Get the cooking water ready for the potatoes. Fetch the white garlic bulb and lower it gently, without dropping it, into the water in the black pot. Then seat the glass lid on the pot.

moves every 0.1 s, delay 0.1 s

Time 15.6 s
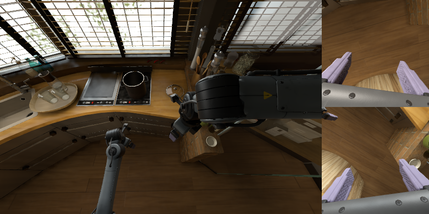C558 R522614291495600502573502568094e595525271 L442699295507600503591495458094e442654204 E499559

hold
E510496
E534486
E567473
E599460
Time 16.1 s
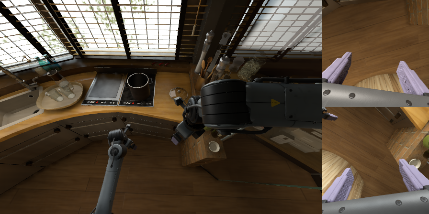C556 R527614288495600503578502562094e598525263 L447699299507600502587495451094e439654208 E504557

E619452
E624450
E611455
E584466
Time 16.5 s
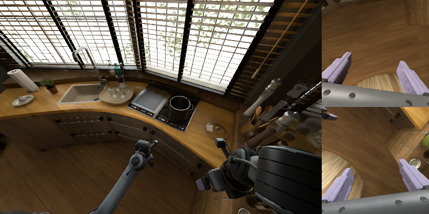C545 R550618266497600505599502516094e600529210 L485703314507600498553495415094e434658238 E533545

hold
hold
hold
hold
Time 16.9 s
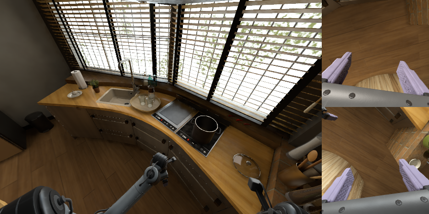C540 R556620254498600506600502494094e593530187 L504704314507600497532495406094e438660252 E545540

hold
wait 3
B502504503
B504511508
B506518513
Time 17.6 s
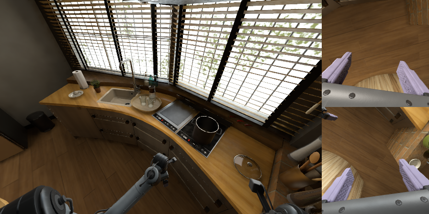C540 R556620253498600505600502494094e592530187 L504704314507600496532494405094e438660252 E546540

B509524517
B511530521
B513536526
B515541530
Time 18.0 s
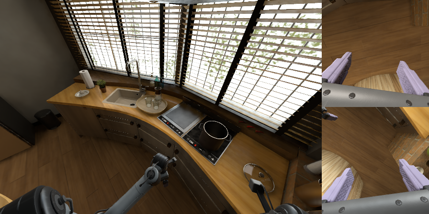C540 R556620253498600505600502494094e592530187 L504704314507600497532495405094e437660252 E546540

B516546533
B518551536
B519555540
B520558542
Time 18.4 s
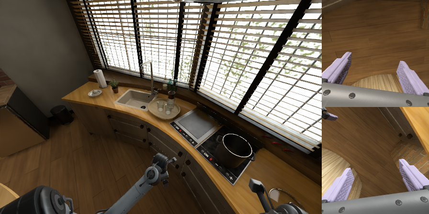C540 R556620253498600505600502494094e592530187 L504704314507600497532494405094e438660252 E546540

B521561544
B521564545
B522566547
B522566547
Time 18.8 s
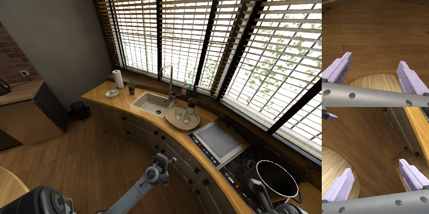C539 R556620253498600505600502494094e592530187 L504704314507600497532494405094e438660252 E546540

B522566547
B522565547
B522565547
B521563545
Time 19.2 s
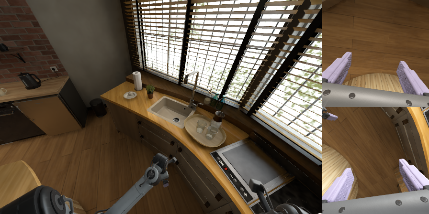C539 R556620253498600505600502494094e592530187 L504704314507600496532494405094e438660252 E546540

B520560543
B520557541
B519554539
B517550536
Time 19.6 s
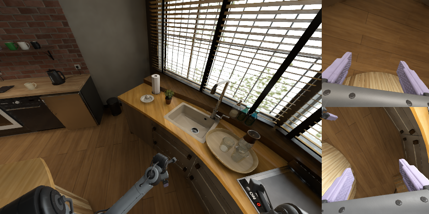C539 R556620253498600505600502494094e592530187 L504704314507600497532495405094e438660252 E546540

B515545532
B514539528
B513533524
B510528521
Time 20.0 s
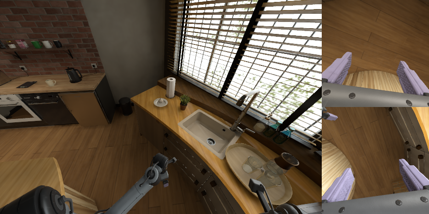C539 R556620253498600505600502494094e592530187 L504704314507600497532495405094e438660252 E546540

B508522516
B506516511
B504509506
B502503503
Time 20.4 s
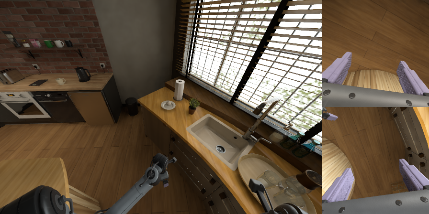C539 R556620253498600505600502494094e592530187 L504704314507600497532495405094e438660252 E546540

B504502504
B510505508
B516508513
B523512518
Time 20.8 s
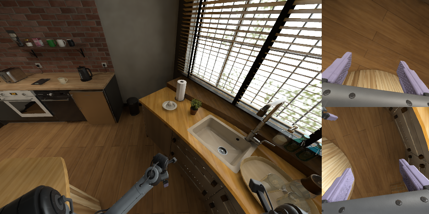C540 R556620253498600506600502494094e593530189 L504704314507600497532495405094e438660253 E546540

B529515522
B534518526
B539521531
B544523535
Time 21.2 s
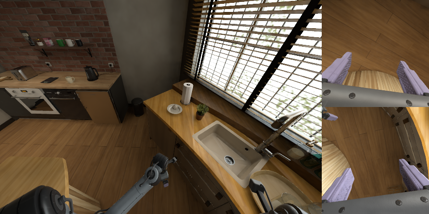C540 R556620253498600506600502494094e592530187 L504704314507600497532495405094e438660252 E546540

B548525538
B551528540
B554530543
B557531545
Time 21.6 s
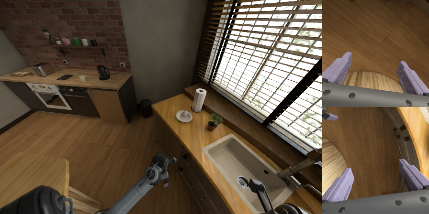C540 R556620253498600505600502494094e592530187 L504704314507600497532494405094e438660252 E546540

B559532547
B560533548
B561534549
B561534549
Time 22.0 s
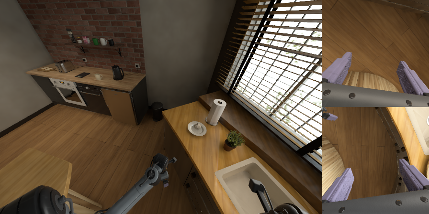C539 R556620253498600505600502494094e592530187 L504704314507600497532495405094e438660252 E546540

B560533549
B559532548
B558532546
B556531544
